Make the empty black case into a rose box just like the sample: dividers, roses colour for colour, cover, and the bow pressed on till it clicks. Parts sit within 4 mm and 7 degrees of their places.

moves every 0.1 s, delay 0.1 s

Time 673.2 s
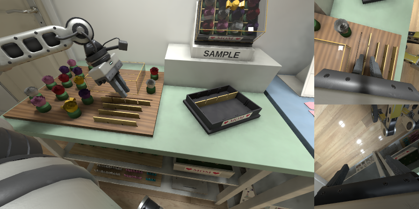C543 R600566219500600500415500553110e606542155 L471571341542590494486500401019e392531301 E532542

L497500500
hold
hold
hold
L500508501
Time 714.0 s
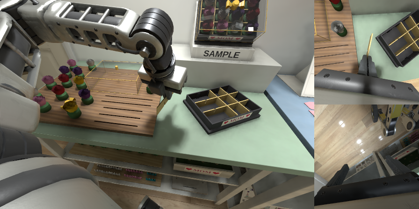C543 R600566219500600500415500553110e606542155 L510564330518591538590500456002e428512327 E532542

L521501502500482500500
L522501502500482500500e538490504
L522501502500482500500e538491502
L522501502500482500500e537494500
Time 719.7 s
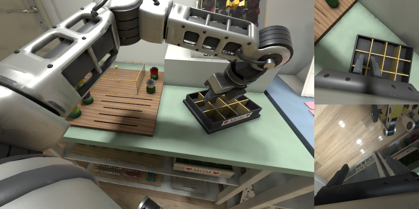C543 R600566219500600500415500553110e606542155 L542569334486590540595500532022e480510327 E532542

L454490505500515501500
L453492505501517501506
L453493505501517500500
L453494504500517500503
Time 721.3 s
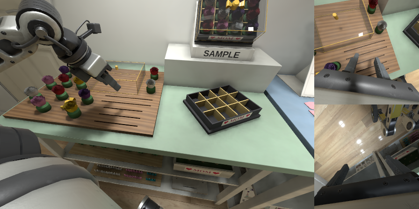C543 R600566219500600500415500553110e606542155 L460559338530588537577500437046e386541287 E532542

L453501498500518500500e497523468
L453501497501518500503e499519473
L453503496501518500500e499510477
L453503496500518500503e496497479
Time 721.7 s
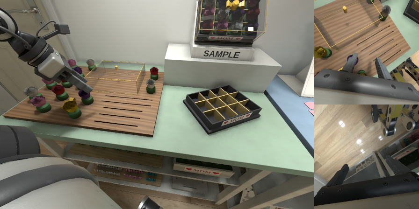C543 R600566219500600500415500553110e606542155 L439560337540587528558499418053e384552272 E532542

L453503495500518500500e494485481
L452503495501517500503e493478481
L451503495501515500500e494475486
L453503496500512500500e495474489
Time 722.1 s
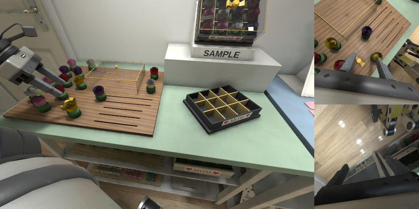C543 R600565219500600500415500553110e606542155 L418561335547587516534499406059e382547263 E532542

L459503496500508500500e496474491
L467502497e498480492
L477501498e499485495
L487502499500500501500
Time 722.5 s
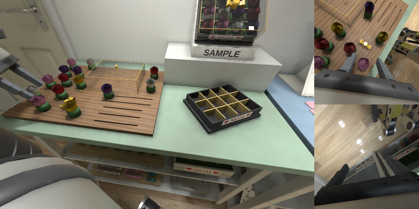C543 R600565219500600500415500553110e606542155 L400562333549586511522499402059e380537259 E532543

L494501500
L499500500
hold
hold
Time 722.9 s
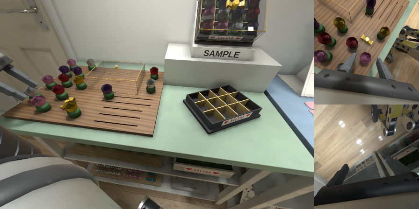C543 R600565219500600500415500553110e606542155 L397562332549587511522500402059e380535258 E532542

hold
L500507500
L501515500
L501518500
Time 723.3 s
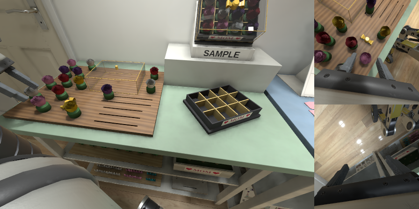C543 R600565219500600500415500553110e606542155 L397564332549587510522500402059e380535258 E532542

L501518500500499500500
L500515500
L500510500
L500505500
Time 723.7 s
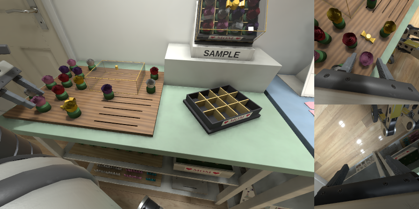C543 R600565219500600500415500553110e606542155 L397572332549587511523499403059e380536256 E532542

hold
hold
L500500500500500500460
L500500500500500500460
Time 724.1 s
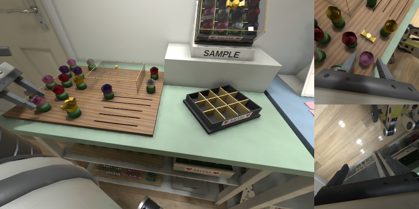C543 R600565219500600500415500553110e606542155 L397572332549587511523500403059e380537256 E532542

L500500500500500500460
L500500500500500500490
L500500500500500500490
L500500500500500500490
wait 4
L500491500
L501482500
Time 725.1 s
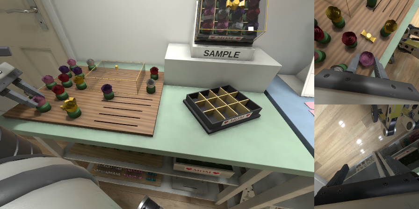C543 R600565219500600500415500553110e606542155 L397572332549587511523500403039e380537256 E532542

L506477501
L513477502
L527478503500498500500e500500505
L540479505500496500500
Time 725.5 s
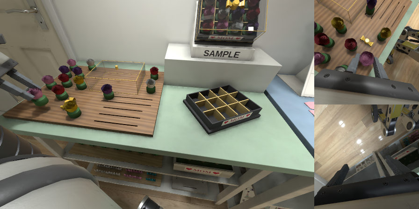C543 R600565219500600500415500553110e606542155 L400563333548587511523500403039e380534257 E532542

L547482506500494500500
L550485506500492500500
L552488506501491499500
L552490506500491499500
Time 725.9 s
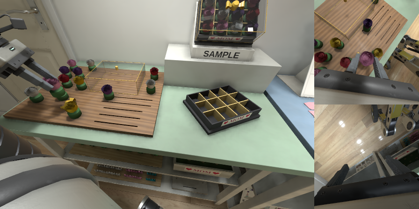C543 R600566219500600500415500553110e606542154 L419556335546587515531500405039e380533261 E532542

L552492507500491499500e502496525
L553494507500491499500e503497529
L553496507500491499500e506494533
L552497507500491500500e508494538
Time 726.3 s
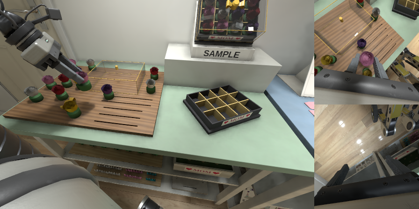C543 R600566219500600500415500553110e606542155 L443552338544587522544500410039e381531271 E532542

L552499507500491500500e512498544
L553499507500491499500
L553499506501491499500
L553501506500491500500
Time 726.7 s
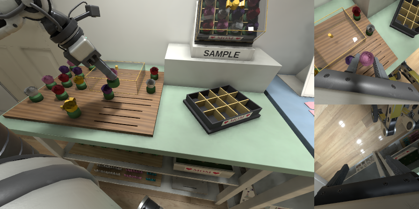C543 R600565219500600500415500553110e606542155 L466551342541587528556500417039e386529291 E532542

L552501507500491500500
L552502507500491500500
L552502506500491499500
L553502506500491499500
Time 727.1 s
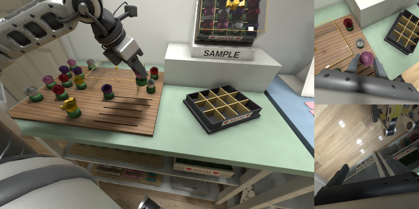C543 R600565219500600500415500553110e606542155 L489551345537587533566500425039e403529314 E532542

L553502507501491500500e556498534
L553501507501491500500e558496528
L552501506500491500500e557495521
L552503506500491500500
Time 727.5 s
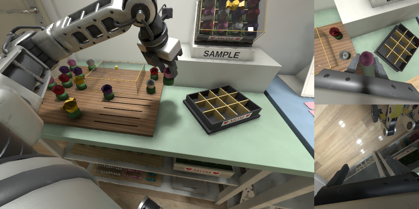C543 R600566219500600500415500553110e606542154 L513553348532587538576500435039e427530330 E532542

L553502507501491500500
L553501507501492499500
L552502506500492499500
L552502506500491499500
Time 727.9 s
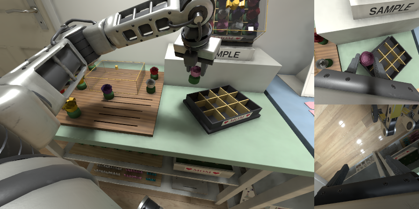C543 R600565219500600500415500553110e606542155 L536553351526587542584500446039e453527334 E532542

L553502507501492500500
L551501507501494500500
L545501506
L537501505500499499500
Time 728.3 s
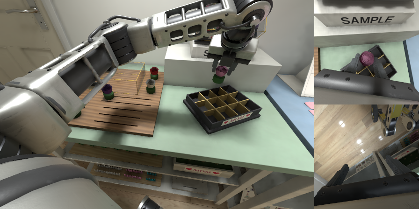C543 R600565219500600500415500553110e606542155 L559554353521587545590501457039e478525330 E532542

L527501504
L517501503
L507500502
hold
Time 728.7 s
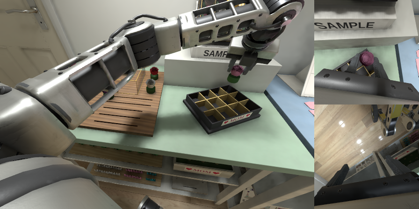C543 R600565219500600500415500553110e606542155 L572555355521587545591500458039e490524325 E532542

hold
L500500501
hold
hold
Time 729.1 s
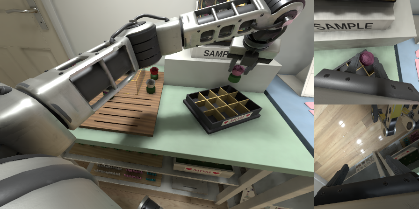C543 R600565219500600500415500553110e606542155 L572555355521587545591500458039e491524325 E532542

hold
L500509500
L500518501
L500522501
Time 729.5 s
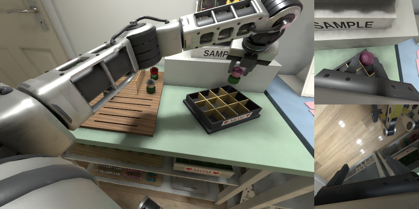C543 R600565219500600500415500553110e606542155 L572557355521587545591500458039e490524325 E532542

L500521500
L500518500
L500516500
L500514500
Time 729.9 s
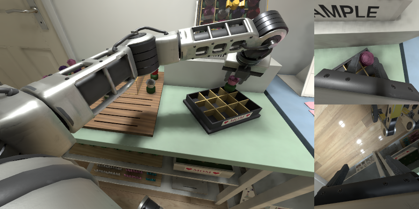C543 R600565219500600500415500553110e606542155 L572566355521587545591500458039e490529326 E532542

L500514500
L500512500
L500510500
L500506500
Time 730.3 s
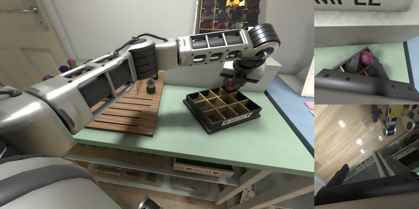C543 R600565219500600500415500553110e606542155 L572572355521587545591500458039e489532326 E532542

hold
hold
L500501500500500500515
hold
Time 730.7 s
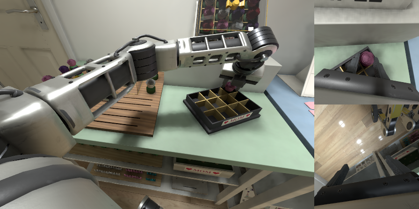C543 R600565219500600500415500553110e606542155 L572572355521587545591500458040e489533326 E532542

hold
hold
L500494500
L500485500
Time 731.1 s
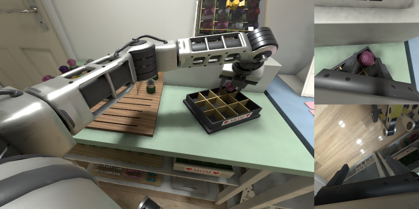C543 R600565219500600500415500553110e606542155 L572572355521587545591500458054e489533326 E532542

L497478500
L492474500500501500500
L481476501500505500500
L466482502500510500500
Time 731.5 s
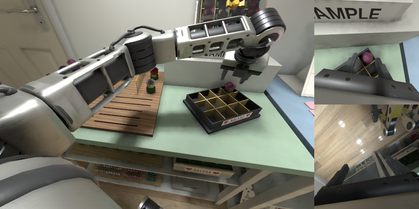C543 R600566219500600500415500553110e606542155 L570562355522586545590500456054e488529327 E532542

L454490504500513500500
L449497503500516500500
L448501503499517501503
L447502503499517501500
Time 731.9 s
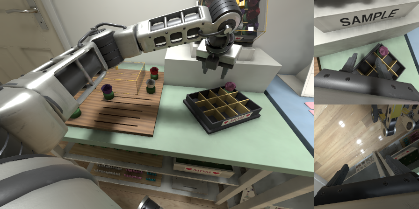C543 R600565219500600500415500553110e606542155 L550559356531586540579500438054e466529334 E532542

L447504503500517500500
L447504503500517500500
L448504505499517501500
L449503509499517501500
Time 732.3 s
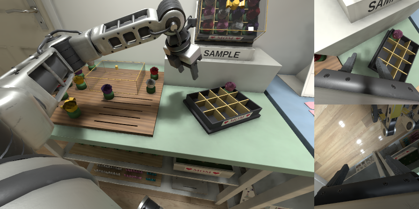C543 R600565219500600500415500553110e606542155 L526560358540586531560500420057e439532333 E532542

L451503517499517500500
L455504526500517500500
L462504534500517500503
L470503541500517500500
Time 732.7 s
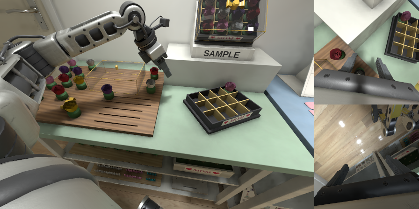C543 R600565219500600500415500553110e606542155 L506561367546587519538500407057e419534326 E532542

L479503542500513500500
L486503538500508501500
L492501531501504501503
L495501521
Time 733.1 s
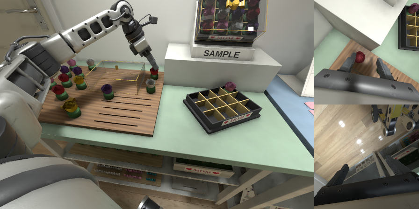C543 R600565219500600500415500553110e606542155 L497562384549587510522499402060e422535327 E532542

L497501511
L499500505
hold
hold
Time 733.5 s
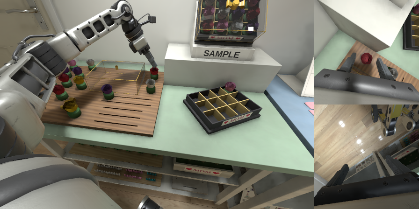C543 R600565219500600500415500553110e606542155 L496563388549587511521500402060e425535329 E532542

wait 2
L500504499500502500500
L501508498500506500500e500499500
L501512498500509500500
L500513499500511500500
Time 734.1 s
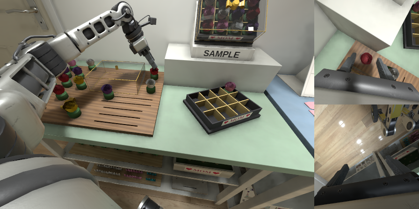C543 R600565219500600500415500553110e606542155 L496564388549587509517500401060e425535329 E532542

L500514499500511500500
L501512499500508500500
L500510499500504500500
L500509500500502500500
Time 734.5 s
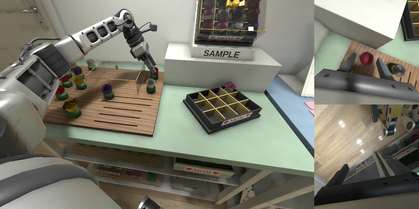C543 R600565219500600500415500553110e606542155 L496570387550587502502500400060e427536329 E532542

L500506500
hold
hold
L499500500500500500460
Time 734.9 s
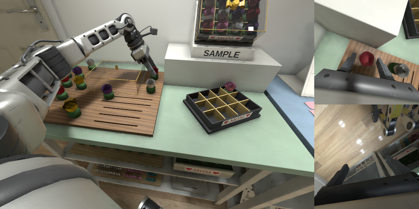C543 R600565219500600500415500553110e606542155 L496572387550587501501500400060e427537329 E532542

L500500500500500500460
L500500500500500500460
L500500500500500500490
L500500500500500500490
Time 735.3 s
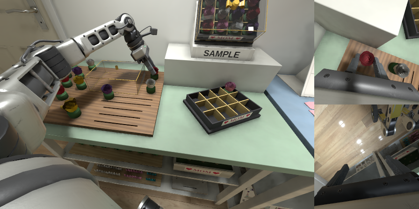C543 R600565219500600500415500553110e606542155 L496572387550587501501500400039e427537329 E532542

L500500500500500500490
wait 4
L500491500
L500481499
L500475495500499500500
L499473488499497500500
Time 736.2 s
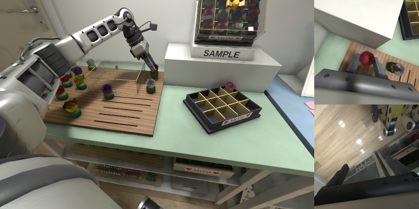C543 R600565219500600500415500553110e606542155 L496567387550587501501500400039e427536329 E532542

L497473476500491500500
L497476466500486500500
L500481463500484500500
L506485464499483500500
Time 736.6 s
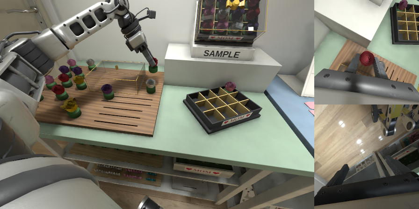C543 R600565219500600500415500553110e606542155 L495556375549587509517501401039e419533326 E532542

L518489468499483499500
L528492473499483499500
L535496479499482500500
L539499483500482500500
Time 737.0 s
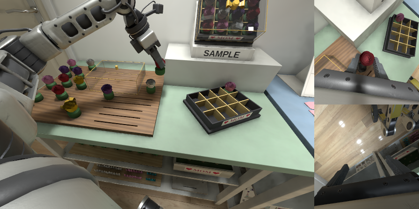C543 R600565219500600500415500553110e606542155 L504552362546587521542500409039e416531324 E532542

L541500487500482500500
L541501489500482500500
L542502491500482500500e544491513
L542502493500482500500
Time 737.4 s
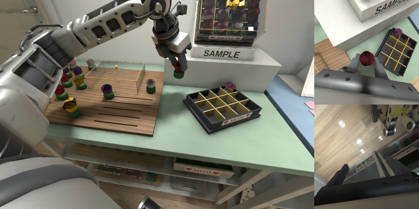C543 R600565219500600500415500553110e606542155 L522552357538587532565500424039e432530331 E532542

L541502494500482499500
L541503494500482499500
L542503494500482500500
L543503493500484500500
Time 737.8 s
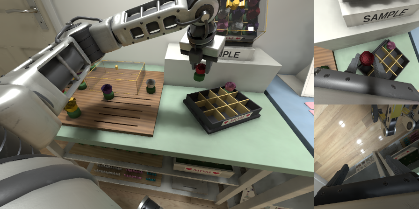C543 R600565219500600500415500553110e606542155 L541553354528587541583500444039e453526334 E532542

L540503493501489500500
L535503495501494500500
L525502497500497499500
L516501497
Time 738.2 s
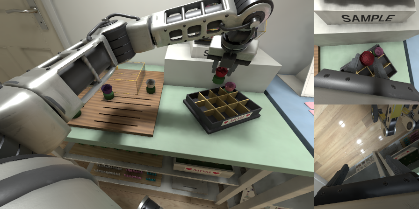C543 R600565219500600500415500553110e606542155 L557555352521587545591501458039e475524331 E532542

L508500498
hold
hold
hold
hold
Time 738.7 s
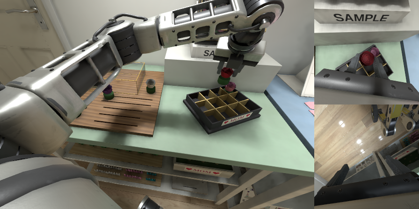C543 R600565219500600500415500553110e606542155 L560555351521586545591500458039e479524330 E532542

L500509500
L500518500500500501500
L500522500
L500521499
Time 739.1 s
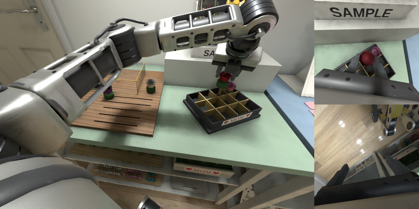C543 R600565219500600500415500553110e606542155 L560560351521587545591500458039e478526330 E532542

L500518500
L500516500
L499514500
L499514500
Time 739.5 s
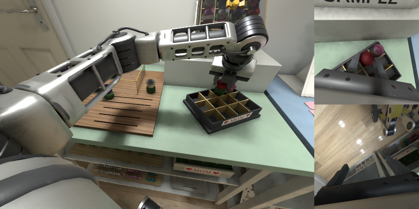C543 R600565219500600500415500553110e606542155 L560568351521587545591500458039e478530331 E532542

L500512500
L500510500
L500506500
hold
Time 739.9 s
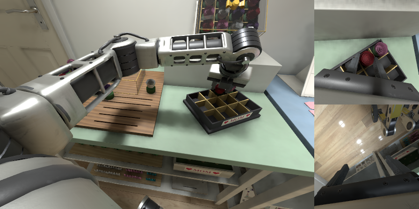C543 R600565219500600500415500553110e606542155 L560572351521587545591500458039e477533331 E532542

hold
L500501500500500500515
L500499500
L500491500
L499480501
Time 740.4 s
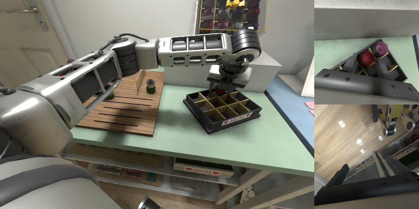C543 R600565219500600500415500553110e606542155 L560573351521587545591500458054e477533331 E532542

L495473500
L488470499
L473472498500501500500
L460478498
